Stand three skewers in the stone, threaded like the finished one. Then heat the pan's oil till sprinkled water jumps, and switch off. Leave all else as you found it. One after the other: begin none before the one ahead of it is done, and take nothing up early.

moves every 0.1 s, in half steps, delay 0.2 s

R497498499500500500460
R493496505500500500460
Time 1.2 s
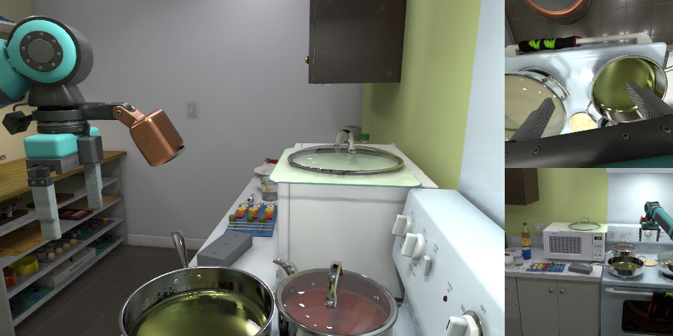C513 R436550374500600500505500600110

R489494516499500498460
R479488538500500496460
R470482561499498494460
R459476584501498493467
R454474599501498493500
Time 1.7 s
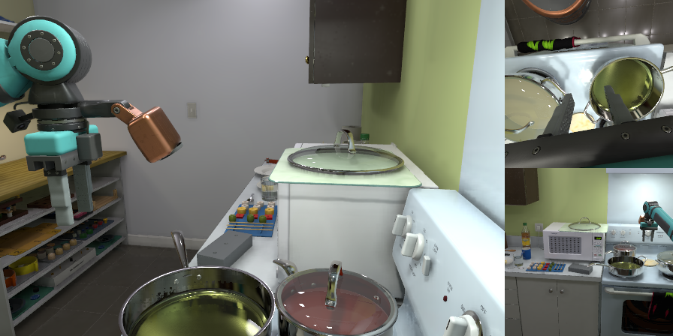C513 R433548380502600500504500600027

R449472608501498493500
R448470610500498491500
R447470611500498491500
R447470611500498491500
R448470609501498493500
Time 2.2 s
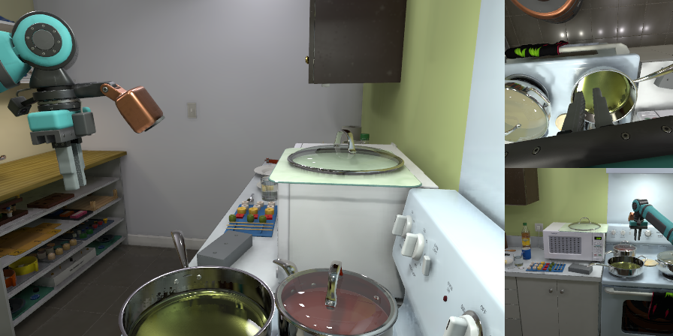C513 R423542403508600499503500600014

R448470609501498493500
R448472609501498493500
R447472611500498491500
R448472610502498490500
R448470610502498490500
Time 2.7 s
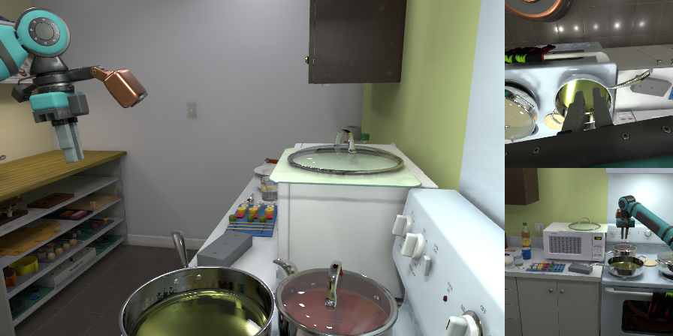C513 R412537426514599499501501600014

R450472603501498493500
R453474595501498493500
R462480576
R473484552501498497500
R484490529
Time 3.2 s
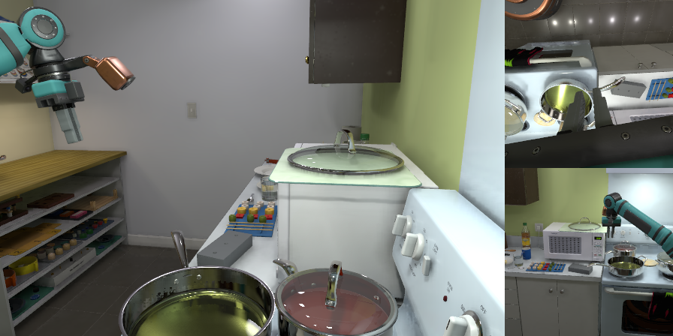C513 R401531451521598500500500600014

hold
R496496500502500499500
hold
hold
hold
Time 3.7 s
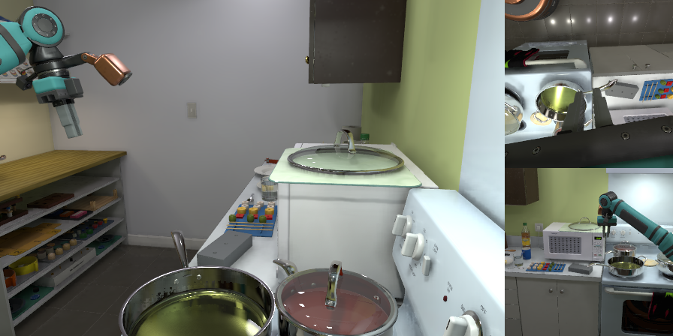C513 R399530455522598500499500600014

hold
hold
R496494495
hold
hold
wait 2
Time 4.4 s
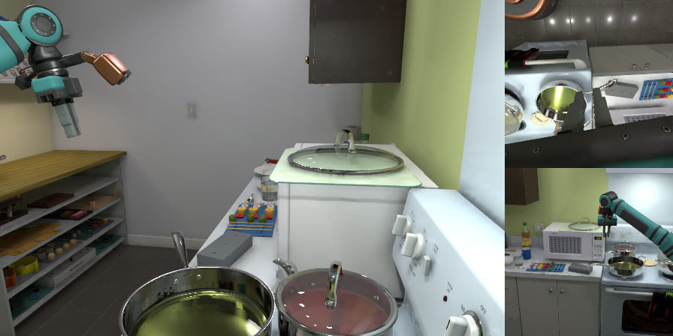C513 R399529455522598500499500600014

B501502500
B504508500
R497498499 B509516500
B513525500
B517533500
B521540501
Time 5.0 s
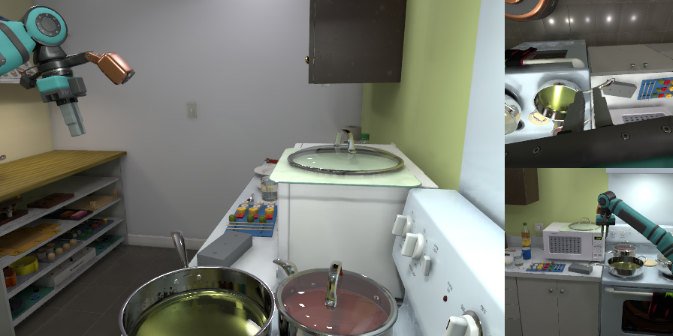C513 R402529460522598500499500600014

B525547501
B528552501
B530557500
B532561500
B534565500
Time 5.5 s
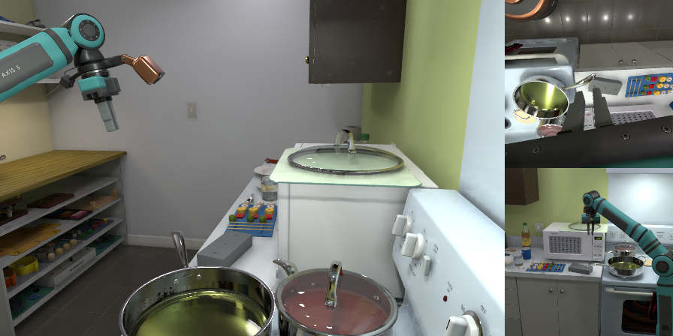C513 R416530484522598500499500600014

B535567501
B535567501
B535566501
B534565501
B533563501
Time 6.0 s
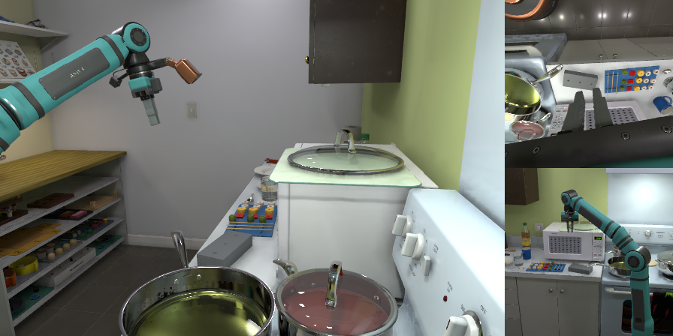C513 R434530516522598500499500600014

B531559500
B529554500
B526549501
B523543501
B519536500
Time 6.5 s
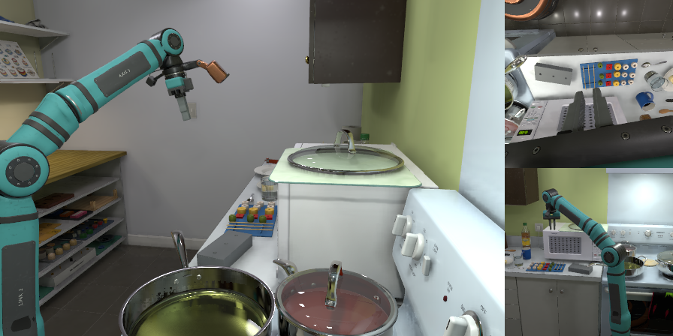C513 R451529545522598500499500600014

B514528500
B510519500
B506511500
hold
hold
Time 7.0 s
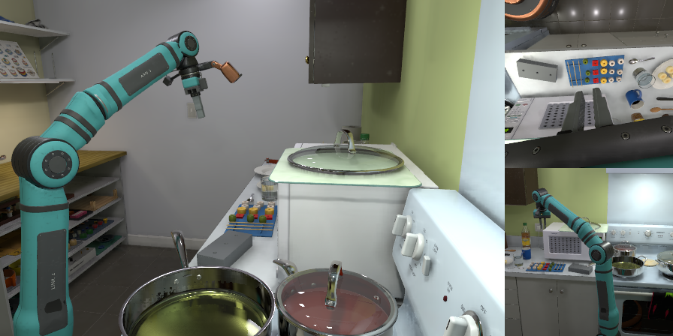C513 R458529558522598500499500600014

hold
R500498500501496497500
R503498501502492495500
R505496502502484490500
R508496503504476485500
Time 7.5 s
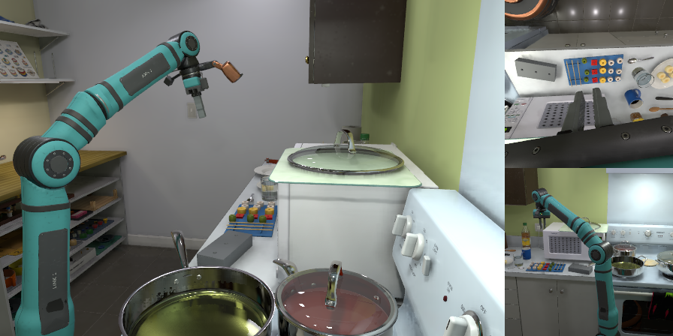C513 R458530558523597501497500600014

R511496504504470481500
R511496506505466478500
R511494506507464475500
R512494508507464477500
R511494506507466477500
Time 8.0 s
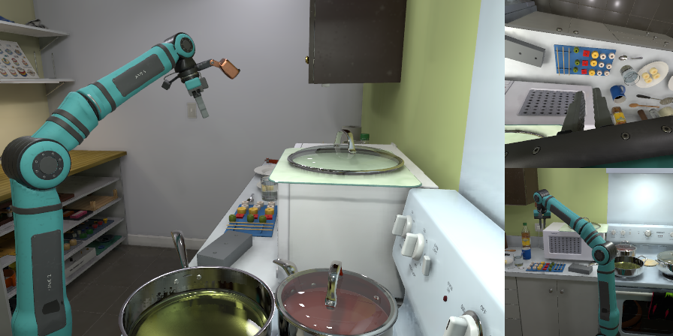C513 R461529559535593511474499597014

R511496506506468480500
R506496504504476485500
R503496503504484489500
hold
R499496498
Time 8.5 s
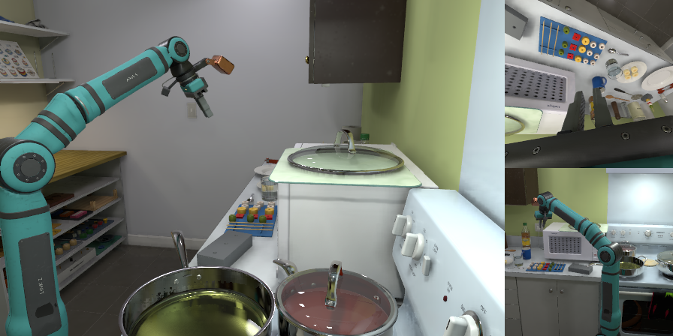C513 R463529561543587522454500589014

hold
R498496496500500500500
hold
R497498497
R498502496500496500500
R500508496500490500500
R506518493500480500500
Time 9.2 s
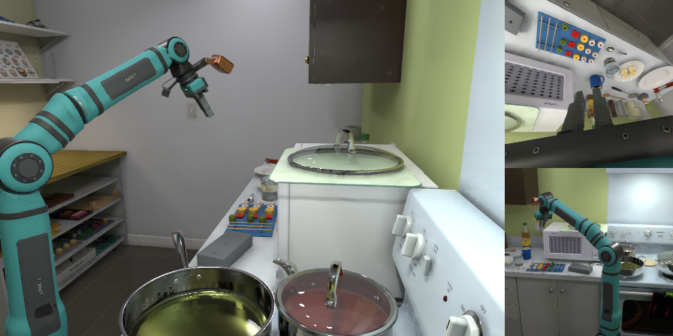C513 R464529561544587524452500588014

R509528491497472499500
R512536488497464499500
R512540488497458499500
R513542485500456500500
R513544485498456501500
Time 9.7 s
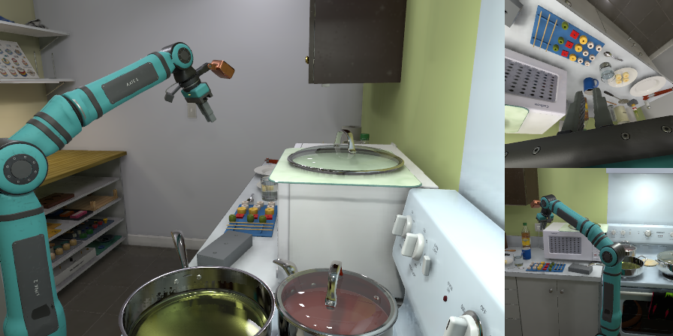C513 R466535560539587531436501577014

R513544485498456501500
R514544487497456499500
R513544485499456498500
R513544485497456499500
R511544484497456499500
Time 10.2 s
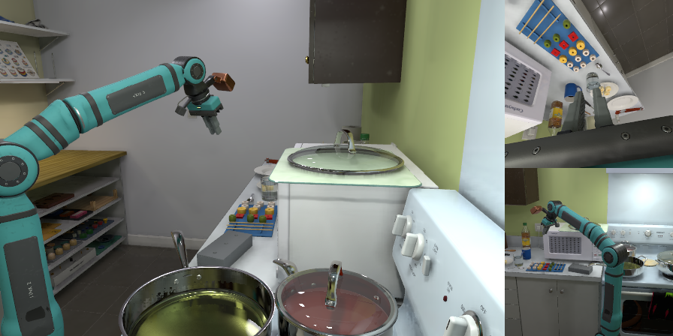C513 R469544558528587540416502554014

R512544484497458499500
R512544484498458501500
R512542484498456501500
R513544485498456501500
R512544484497456499500
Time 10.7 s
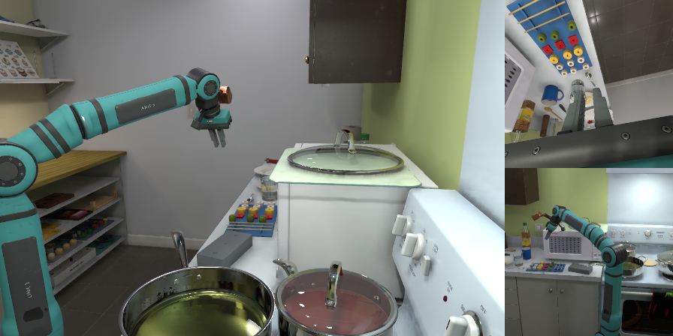C513 R473555554512588546402504519014

R512544484497456499500
R512544482496456500500
R513544481496456502500
R513544481496458502500
R513544481497458499500
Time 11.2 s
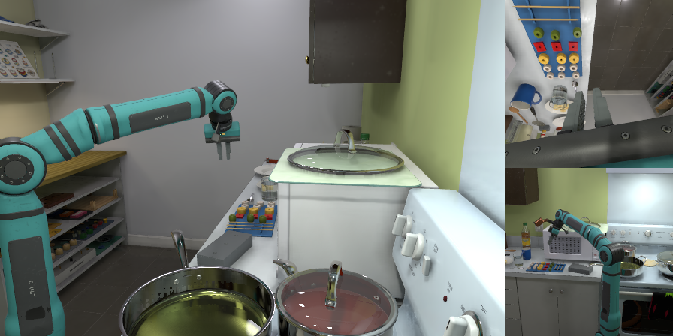C513 R476566551497589546401504484014

R512544482497456499500
R512544482497456499500
R515544480498456501500
R513544481498456501500
R513544481496456500500
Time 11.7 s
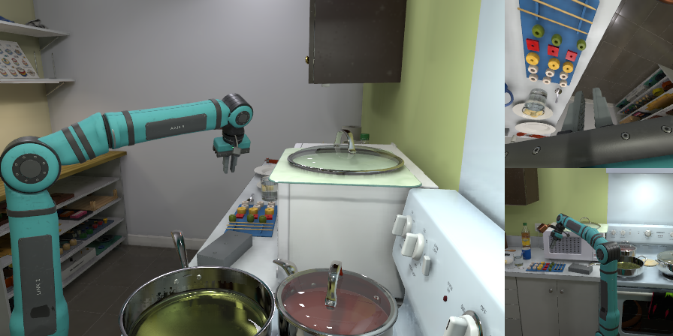C513 R480577547482590540412504452014

R513544481496456500500
R514542478496458500500
R514544478498458501500
R514544478497456499500
R514544478497456499500
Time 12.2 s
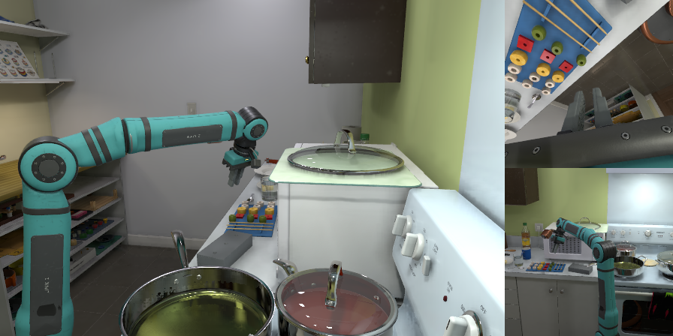C513 R483586544471590531431503428014

R515544480496456500500
R516542477496456500500
R517544479496456500500
R515540480497460499500
R513536481497464499500
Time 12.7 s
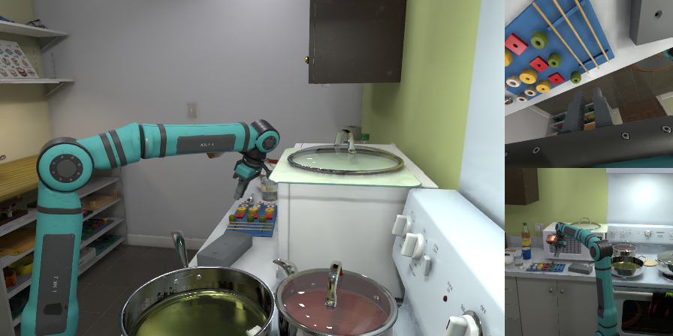C513 R487597539462591516463501407014

R509526485497472499500
R506516489498480501500
hold
hold
hold
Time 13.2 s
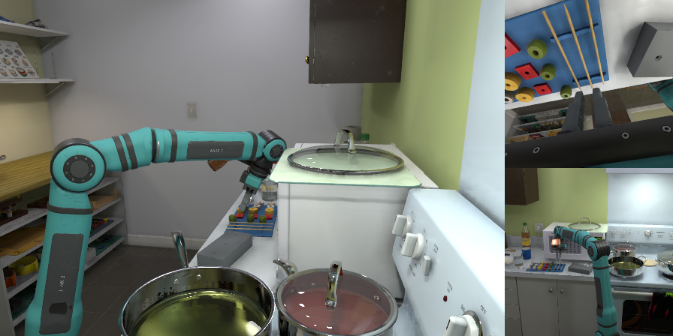C513 R490604536460591506485500401014

R497498499
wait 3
R497508499
R496520500
R496540500
R493552499
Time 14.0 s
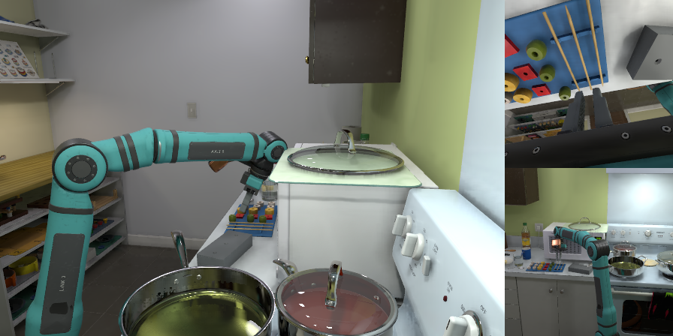C513 R490606536459591506486500401014

R495556498
R495548498
R497534499
R499524498
R499512498
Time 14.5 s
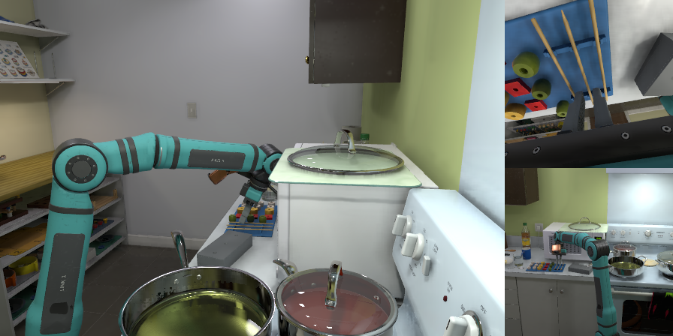C513 R490617536459591506486500401014

hold
hold
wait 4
R498496501
hold
hold
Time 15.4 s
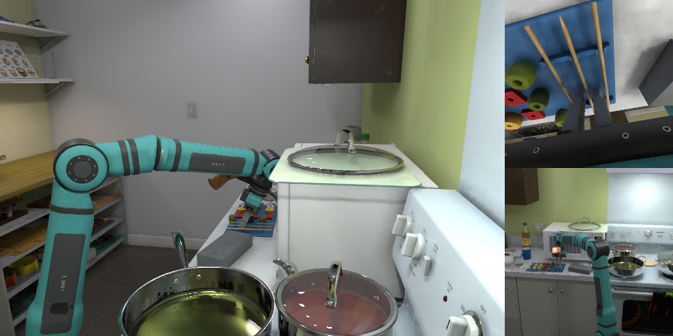C513 R490620536459591506486500401014

hold
R498498496501500497486
hold
hold
hold
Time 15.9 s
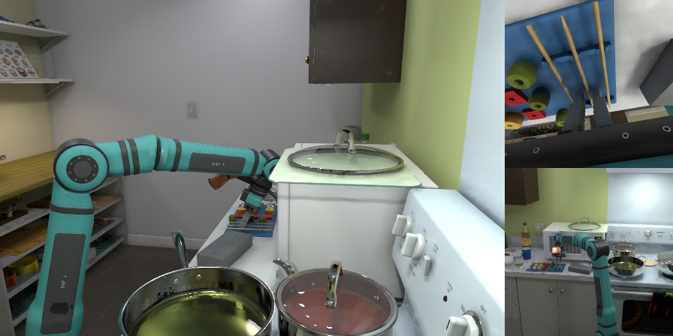C513 R490620536460592506486500401003

R497496499
R497484499
R497470499
R498448496499500498500
R499436494498500495500
R498442486496502482500
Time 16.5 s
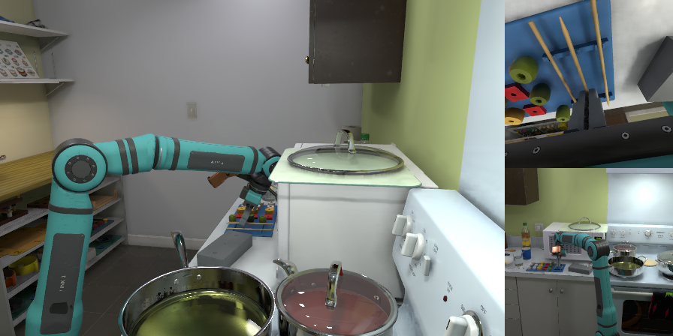C513 R490615536460592506486500401003

R497458477494502472500
R494474472492502462500
R495484469491502460500
R498486470492502458500
R498488470492504458500
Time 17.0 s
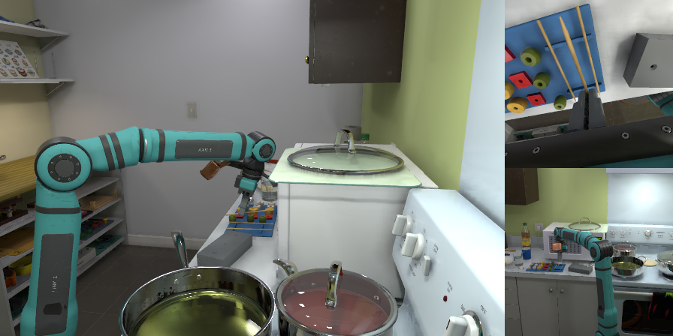C513 R489607532480598502485498401003

R497484469492502458500
R497484469492502458500
R497484469492502458500
R497484469492504458500
R496484471490504458500
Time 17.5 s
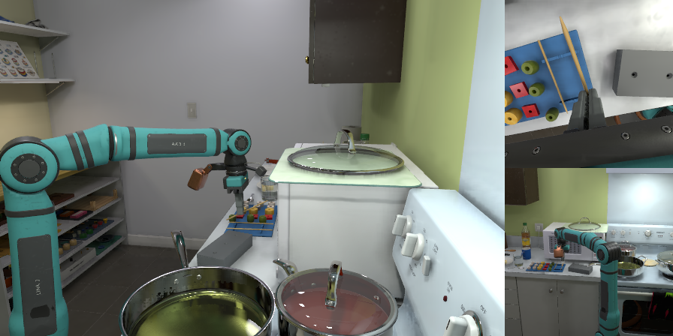C513 R489604525513599496482498402003

R496482471490502458500
R495480469490502458500
R495480469492502458500
R495480469492504458500
R495480469492504458500
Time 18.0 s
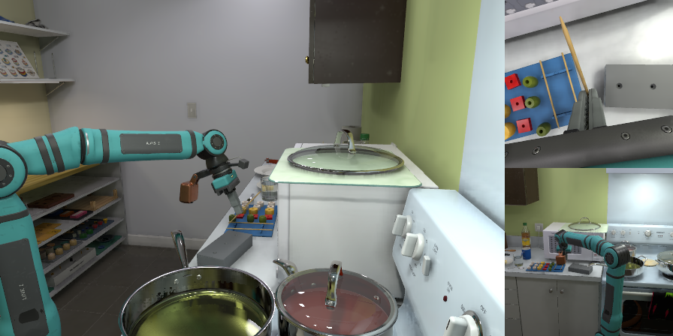C513 R489601519543589488479497402003

R494480468490504458500
R494478468490502458500
R493478470490502458500
R493478470492502458500
R491478471492504458500
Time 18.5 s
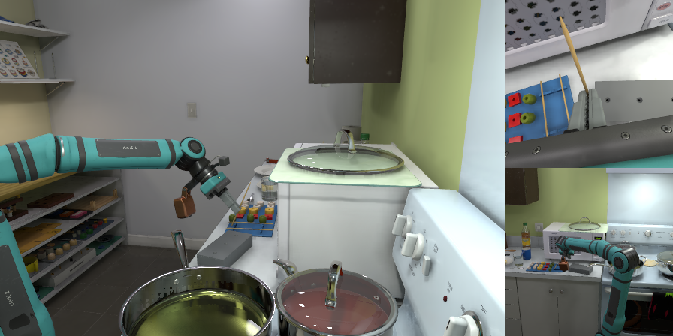C513 R488597512569570481476498403003

R491478471491504460500
R491488475493502464500
R494502481493502470500
R494516487496500480500
R497522493
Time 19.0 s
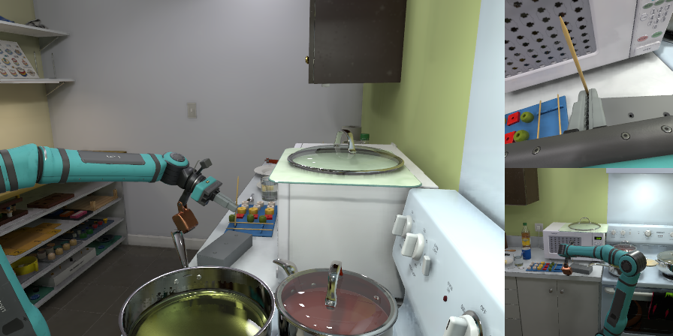C513 R487594506586545476473500404003

R497518497499500498500
hold
hold
hold
hold
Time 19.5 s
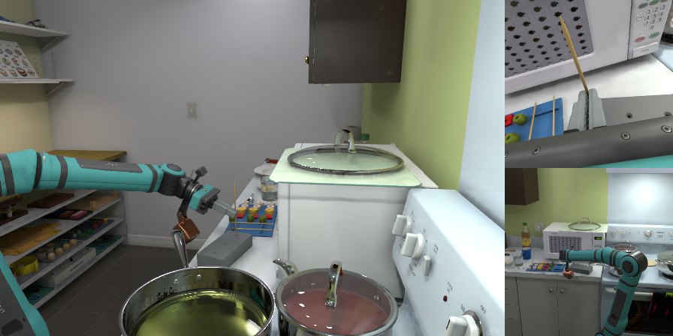C513 R487597505588541476473500404003

hold
R500498500
hold
hold
R498498501
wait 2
R496504502
R496508502
R496514502
R497514499
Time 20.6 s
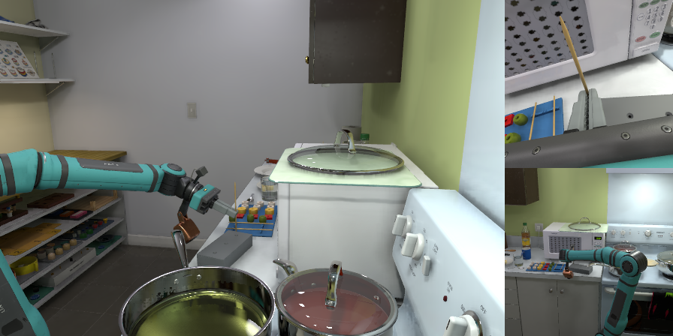C513 R487598506588541476473500404003

R497516499
R497516499
R498520501
R498522501
R497524499
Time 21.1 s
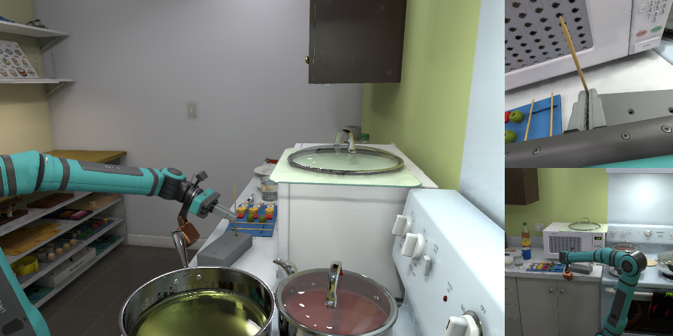C513 R487601506588541476473500404003

R497524499
R497520499
R497516499
hold
hold
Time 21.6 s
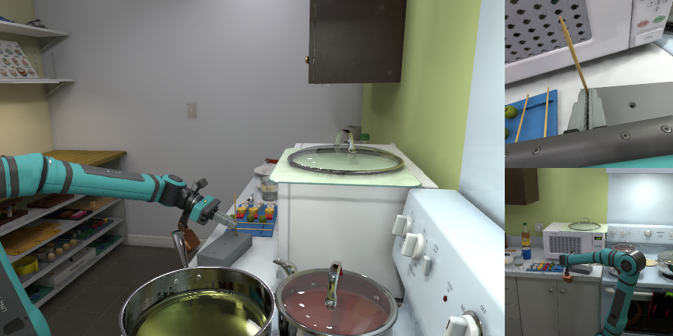C513 R487607506588541476473500404003

hold
R498498501500500500539
hold
hold
R499498498
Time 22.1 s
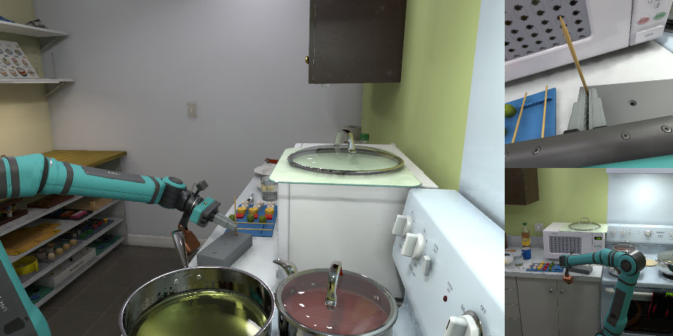C513 R487608506588541476473500404017

R497498499
R487492501
R472486506
R453476512502502499500
R442472517504506500500
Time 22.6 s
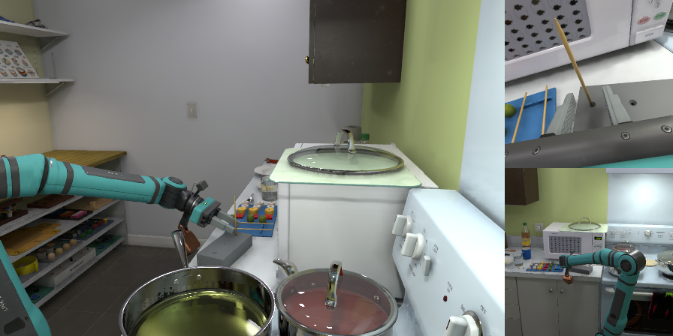C513 R486608506588541476473500404042

R452478521510518502500
R472490521515528504500
R492500521520536506500
R496502521523538507500
R496502521523538507500
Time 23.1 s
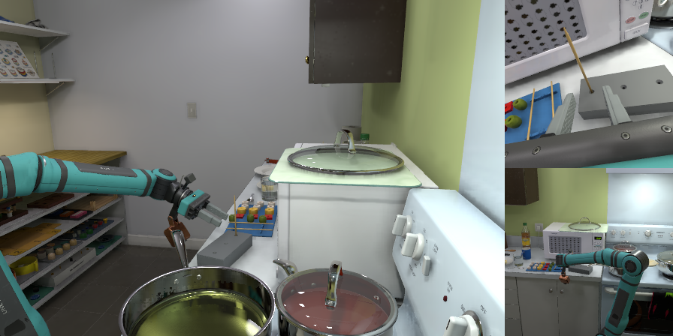C513 R477604510584544469462506408042

R496502521521538508500
R496502521521540508500
R496502521523540507500
R495502522523540507500
R495502522523538507500
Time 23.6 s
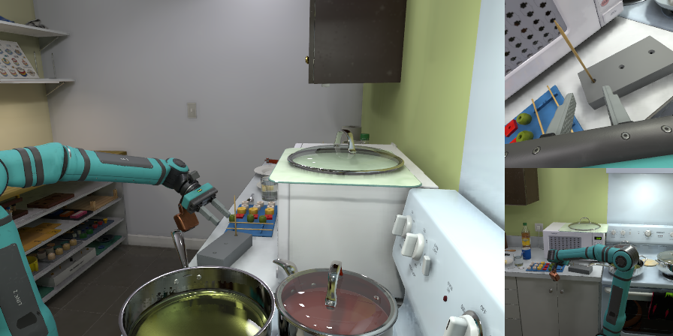C513 R476605515569556454436517425042

R495502522523538507500
R497502523523538507500
R495502524523538507500
R495502524521538508500
R495502522521540508500
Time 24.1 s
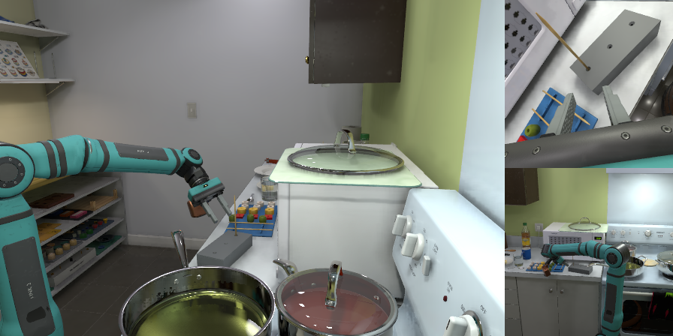C513 R476606521550569447416524452042

R495502524523540507500
R495502524522540505500
R494502527522538505500
R493502525523538507500
R494502527523538507500
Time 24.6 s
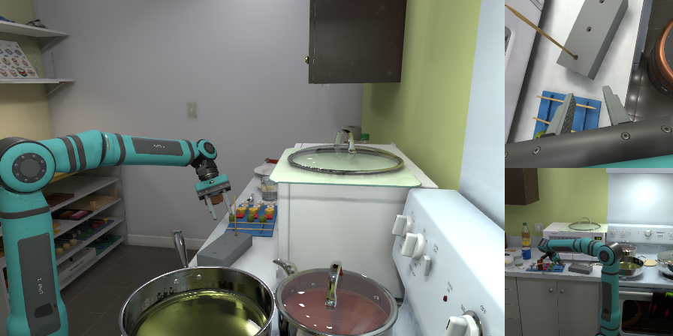C513 R475607527530580448405525484042

R494500527523538507500
R495500528523538507500
R495500528523538507500
R495500528523540507500
R496500530523540507500
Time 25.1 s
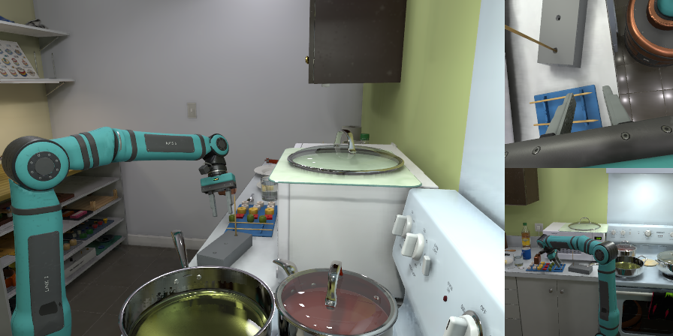C513 R474608533510590457403519517042

R498500529522540505500
R500502530521538504500
R505500531520540500500
R509500529518540496500
R515498528516542491500
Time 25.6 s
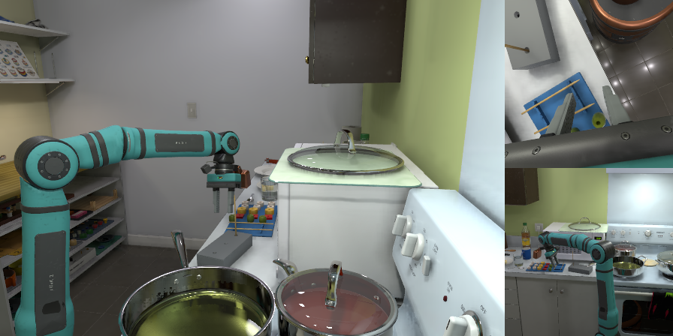C513 R474608540495596472413510548042

R518498527512542488500
R522500525508542483500
R526502524505540482500
R528500523502538479500
R529500520501538478500
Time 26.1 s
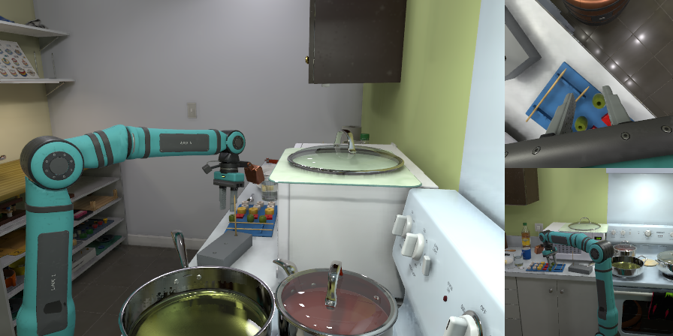C513 R478609547496599483434510575042

R530498519498538477500
R530498519499538474500
R532498518498538475500
R531500517498538475500
R531500517498538477500
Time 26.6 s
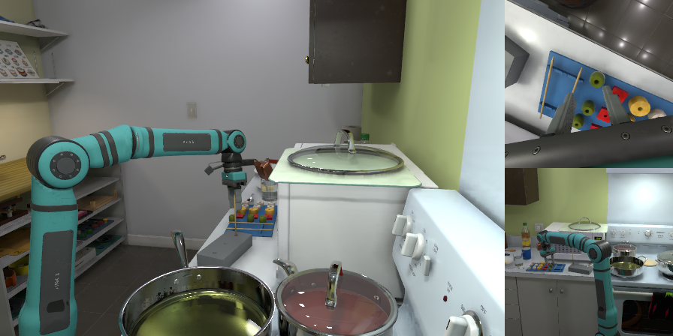C513 R485609552508598483462519590042

R530500517498538477500
R530498517498538475500
R530498517498538475500
R531498517498538475500
R531498517498538477500
